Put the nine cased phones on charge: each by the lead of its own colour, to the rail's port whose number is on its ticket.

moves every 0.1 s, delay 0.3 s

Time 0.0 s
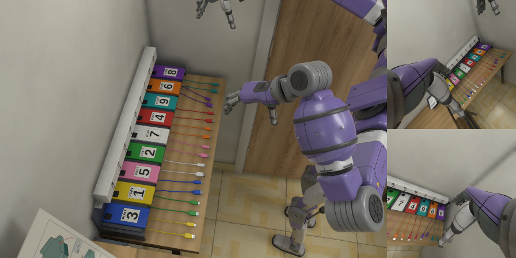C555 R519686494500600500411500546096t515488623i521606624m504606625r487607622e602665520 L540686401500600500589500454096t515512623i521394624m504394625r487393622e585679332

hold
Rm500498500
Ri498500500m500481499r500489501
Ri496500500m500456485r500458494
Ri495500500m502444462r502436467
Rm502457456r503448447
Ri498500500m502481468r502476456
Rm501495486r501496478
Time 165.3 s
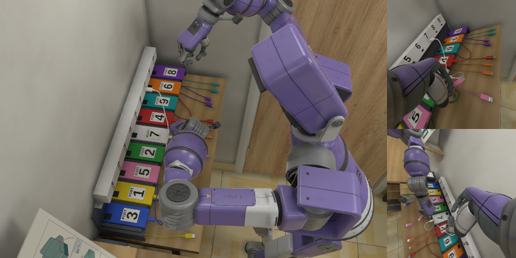C555 R502701463501600500419501442004t518533607i518561608m506544574r490540566e571692515 L492774436507600500565496424000t517463606i519448608m506455563r490457556e493705345

L494501481500468500500e500505504
L500501481499468500500e500505507
L505500481499468500500e501505509
L508504480499468500500e501509510
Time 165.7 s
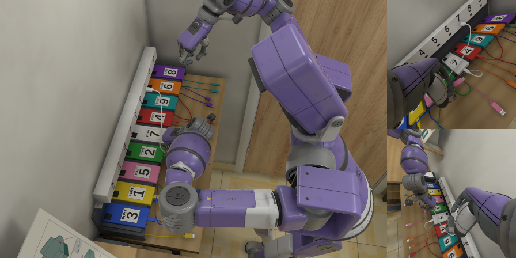C555 R502701463501600500418501442004t518533607i518561608m506544574r490540566e571692515 L487773428506600503593496464000t517463606i519448608m506455563r490457556e493706345

L507506479500468500500e501506511
L505512479499468500500e501508511
L503515480499468500500e502514510
L502518481499467500500e503520508
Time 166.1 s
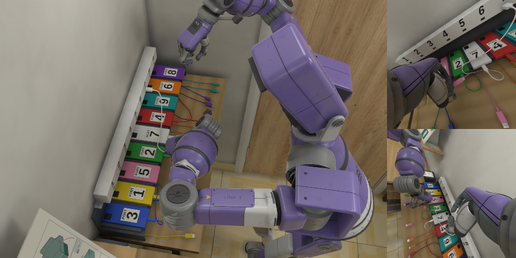C555 R502701463501600500419501442004t518533607i518561608m506544574r490540566e571692515 L489774419504600506599496511000t517463606i519448608m506455563r490457556e493709348

L501519481500467500500e504523506
L499519483500468500500e504522504
L497518484499469500500e505521504
L495516488499469500500e505519506
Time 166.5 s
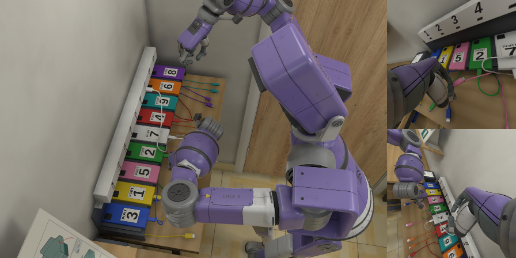C555 R502701463501600500418501442004t518533607i518561608m506544574r490540566e571692515 L490781411500600507583496556000t517463606i519448608m506455563r490457556e494717351

L492513493500471501500e504512508
L490511497500474501500e503508511
L490507501500478500500e503505511
L492506501500484500500e502503509
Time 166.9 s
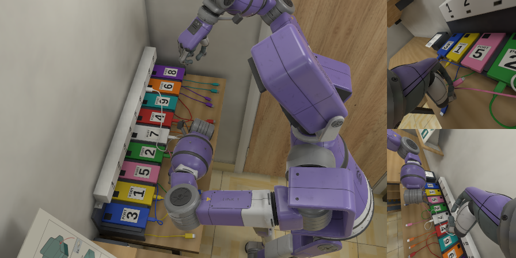C555 R502701463501600500418501442004t518533607i518561608m506544574r490540566e571692515 L488787406498600506553496585000t517463606i519448608m506455563r490457556e496723352

L495503501500491500500e501498506
L497502500500495500500e499495504
Le499494502
L500500500
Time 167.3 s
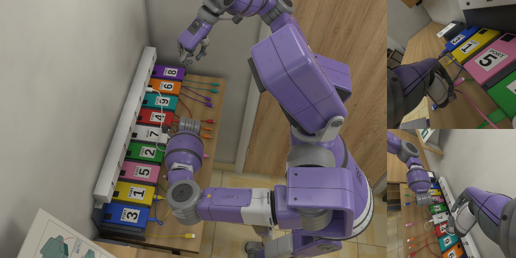C555 R502701463501600500418501442004t518533607i518561608m506544574r490540566e571692515 L484791406496600504527497596000t517463606i519448608m506455563r490457556e497726357

hold
hold
hold
hold
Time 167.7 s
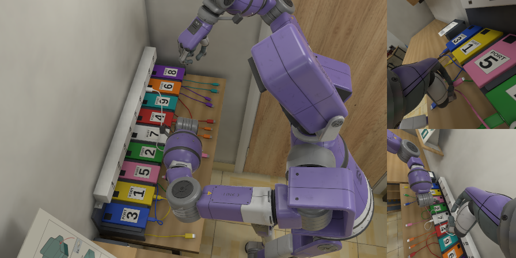C555 R502701463501600500419501442004t518533607i518561608m506544574r490540566e571691515 L484791406496600504524497597000t517463606i519448608m506455563r490457556e497724358

L499500501
L497500501
L496501502
L496501502501500500500
L496501501
L496501500
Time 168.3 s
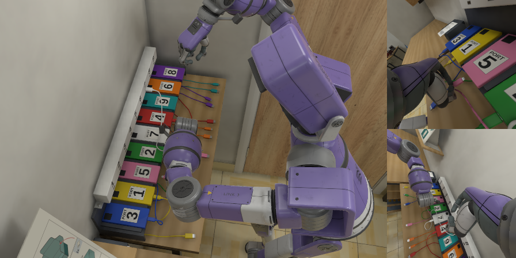C555 R502701463501600500418501442004t518533607i518561608m506544574r490540566e571692515 L483791406496600504524497597000t517463606i519448608m506455563r490457556e497724358

L496500501
L497500501
L499498501
L500496502
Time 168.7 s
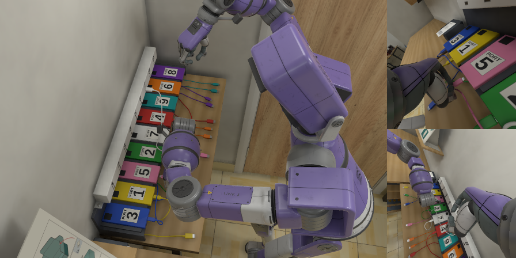C555 R502701463501600500418501442004t518533607i518561608m506544574r490540566e571692515 L481791407496600505524496597000t517463606i519448608m506455563r490457556e497724359

L500495503
L500497502
hold
L499502499
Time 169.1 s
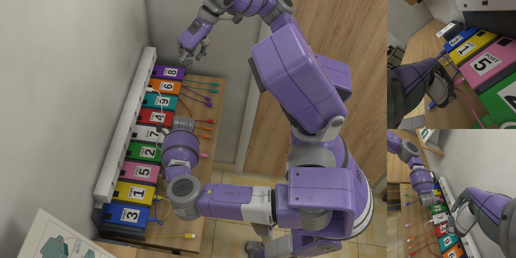C555 R502701463501600500419501442004t518533607i518561608m506544574r490540566e571692515 L481790408496600505524496597000t517462606i519448608m506455563r490457556e497723359

L499503498
L499503498
L499501500
L499499501
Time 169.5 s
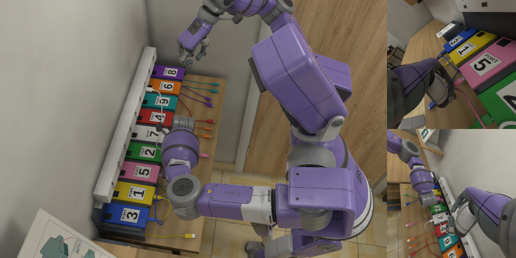C555 R502701463501600500419501442004t518533607i518561608m506544574r490540566e571692515 L481790407496600505524496597000t517463606i519448608m506455563r490457556e497723359

hold
L498499501
L498499501500499498500
L498498501499497496500
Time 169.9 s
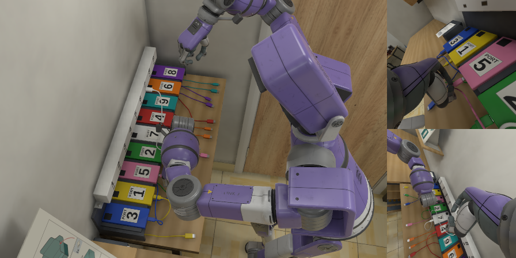C555 R502701463501600500419501442004t518533607i518561608m506544574r490540566e571692515 L481790407496600505524496597000t517463606i519448608m506455563r490457556e497724359

L498497502499496496500e500495506
L498497502499497496500
L498497502499497496500e499492506
L498497502500496496500
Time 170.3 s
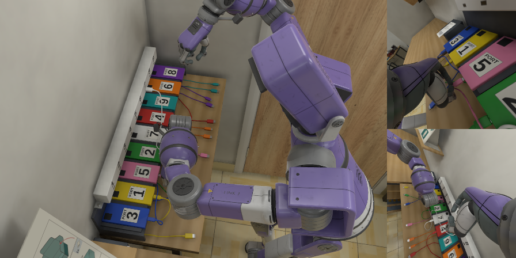C555 R502701463501600500418501442004t518533607i518561608m506544574r490540566e571692515 L481790408500600504521496598000t517463606i519448608m506455563r490457556e497723360

L498498501
hold
hold
hold
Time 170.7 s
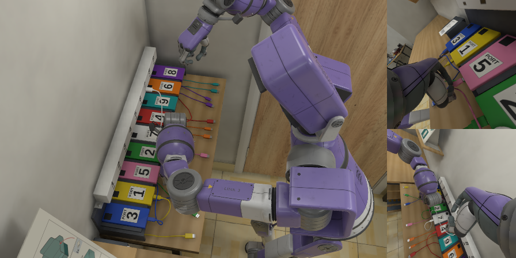C555 R502701463501600500418501442004t518533607i518561608m506544574r490540566e571692515 L481788408505600504516495599000t517463606i519448608m506455563r490457556e497721362

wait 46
Lt502491496i502509495
L497500500499500500500t503487493i503512492
L495501501t502485491i503514490
L493501501t503485491
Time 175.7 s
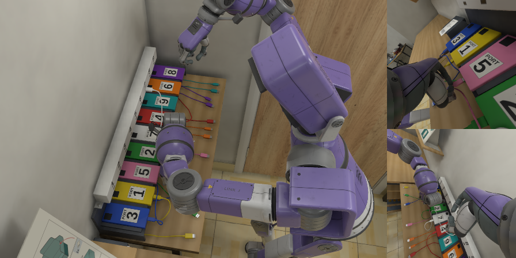C555 R502701463501600500419501442004t518533607i518561608m506544574r490540566e571692515 L481788408505600504516495599000t517463606i519448608m506455563r490457556e497721362

L492501501
L491500501
L491500501
L490500501
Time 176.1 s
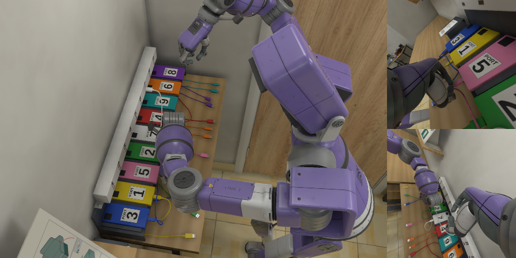C555 R502701463500600500418501442004t518533607i518561608m506544574r490540566e571692515 L480789409505600503516496599000t516462607i519448609m506455563r490457556e497721363

L488500501
L487500501
L485500502
L483500502
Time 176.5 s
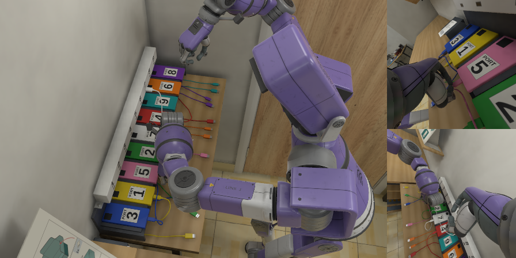C555 R503701462500600500419501442004t518533607i518561608m506544574r490540566e571692515 L479789409506600503516496599000t515462607i519447609m506455563r490457556e497721364

L497501501500500500500
L497500500t504486491i504516488m500500499
hold
L496500500
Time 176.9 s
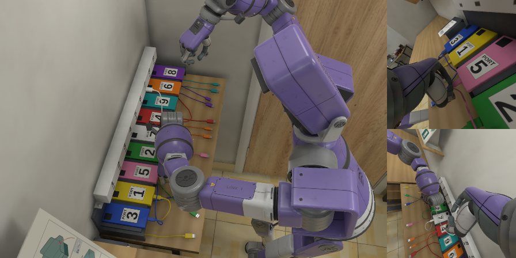C555 R503701462500600500419500442004t518533607i518561608m506544574r490540566e571692515 L479789409506600503516496599000t516461607i519446610m506455563r490457556e498721365

hold
hold
L499499499
L502499498500499501500e498494498
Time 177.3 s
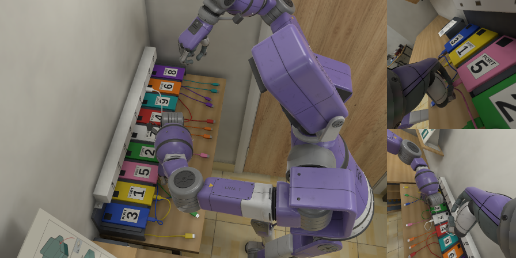C555 R502701463500600500418501442004t518533607i518561608m506544574r490540566e571692515 L479789409506600503516496599000t516461607i519447610m506455562r490457556e497721364

hold
Lt502487492i503514490
L501500500
hold
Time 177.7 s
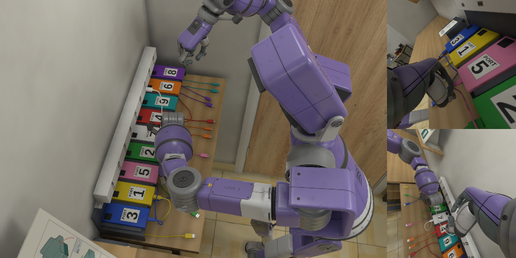C555 R502701463501600500419501442004t518533607i518561608m506544574r490540566e571692515 L479789408505600503515496599000t517461607i519447609m506455562r490457556e497720363

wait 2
Lt502489493i502512491m500500501r500500501
Lt501495496i501504495m500501505r500501504
Lt501503499i500495498m500502508r500501505
Lt500506501i499492499m500500506r500503507
Lt500507501i498492500m500500506r500502507
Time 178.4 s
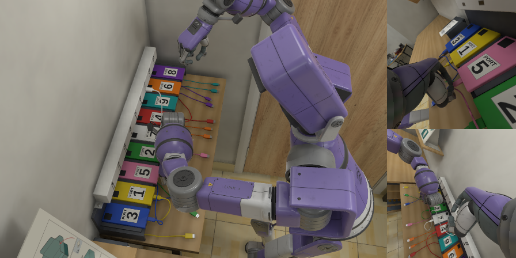C555 R502701463501600500418501442004t518533607i518561608m506544574r490540566e571692515 L480789408505600503516496599000t517461607i519447609m506455563r490457556e497720363

Lt500504501m500500505r500501505
Li499499500m500500504
hold
Li500501500
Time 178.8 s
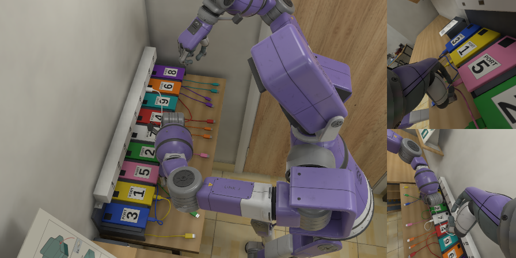C555 R502701463501600500419501442004t518533607i518561608m506544574r490540566e571692515 L480789408505600503515496599003t517466607i519440608m506456570r490460563e497720363

L500499500
L501498500
L501495500500501500500e499493500
L501491499500503500500e497486499
L502487498500506500500e496483497
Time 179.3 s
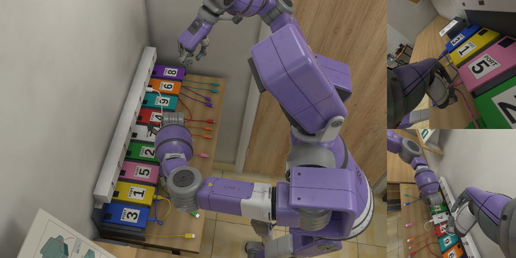C555 R502701463501600500419501442004t518533607i518561608m506544574r490540566e571692515 L480788408505600503515496599005t518467607i518439608m506456574r490460566e497720363

L504484496500512500500e495484491
L504480495500522501500e494481485
L505480493501531501500e494478480
L505480493501536501500e495476475
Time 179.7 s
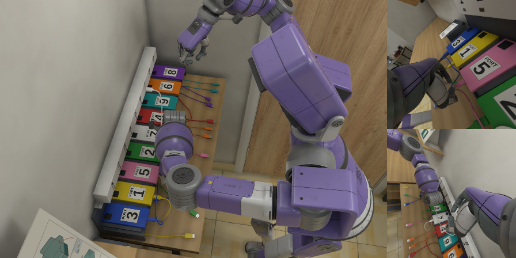C555 R502701463501600500419501442004t518533607i518561608m506544574r490540566e571692515 L480785408505600503520496598005t518467607i518439608m506456574r490460566e496715363

L505479492501540501500e496474470
L505481491502541501500e498475466
L503482491502542501500e500476461
L500486492502542500500
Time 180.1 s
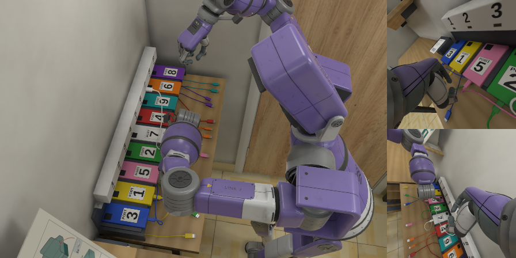C555 R502701463500600500419501442004t518533607i518561608m506544574r490540566e571692515 L482776405504600502559496581005t518467607i518439608m506456574r490460566e493706354

L498491493502542500500
L495495493503542500500
L495498492503542499500
L497499492502542499500
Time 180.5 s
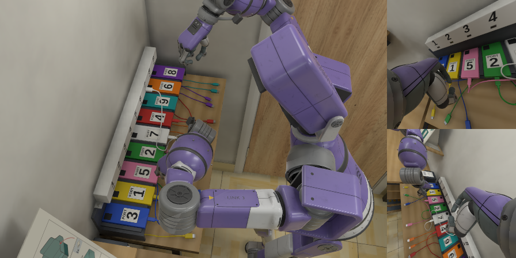C555 R502701463501600500419501442004t518533607i518561608m506544574r490540566e571692515 L483769402504600502595495531005t518467607i518439608m506456574r490460566e493696338

L503500491502541499500e517496459
L508500491502542499500e518493462
L511502490502542498500e516492471
L513506490502540497500e512490481
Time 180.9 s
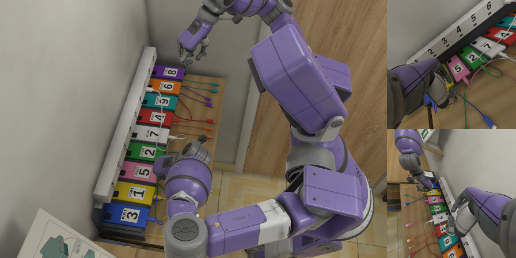C555 R502701463501600500419501442004t518533607i518561608m506544574r490540566e571692515 L482767398506600502595495468005t518467607i518439608m506456574r490460566e498694317

L511508491502537497500e507490491
L508511493501534498500e502498497
L506515494501532498500e499517497
L505518494500532498500e498534496
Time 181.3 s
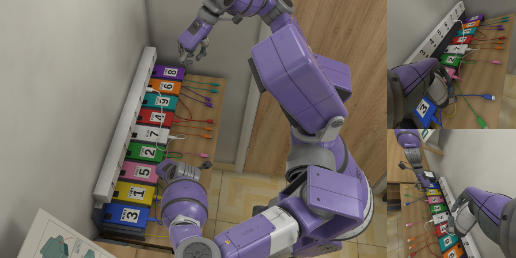C555 R502701463501600500419501442004t518533607i518561608m506544574r490540566e571692515 L487769394510600500553495415005t518467607i518439608m506456574r490460566e505690304

L506523493500536498500e497543500
L507527492500539498500
L506529493500539498500
L506530494500536498500
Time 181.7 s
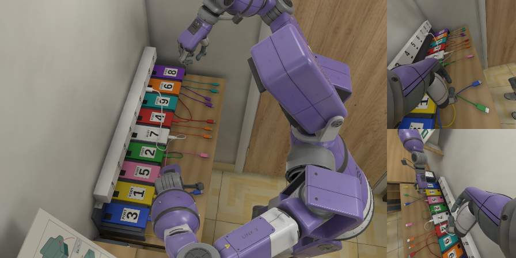C555 R502701463501600500418501442004t518533607i518561608m506544574r490540566e571692515 L490776391511599495506494400005t518467607i518439608m506456574r490460566e504702304

L505529495500529499500
L503525496500520500500
L502519498500511500500e496508512
L501513499499505500500
